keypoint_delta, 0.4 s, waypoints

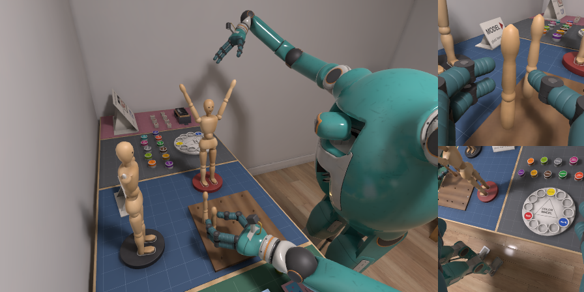R 45 165 1126, -41 67 -63, -64 28 71, 126, tips 0 -75 146, 12 74 147, -12 74 147. L 10 495 451, -80 10 59, 60 1 80, 32, tips 0 26 145, 12 -23 146, -12 -23 146. Base. Camera 584, 2 49 87, 100 -4 0

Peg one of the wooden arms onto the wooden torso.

R500500500 L498501500498500496503500504t500499500i500499500m500499500 B500500500
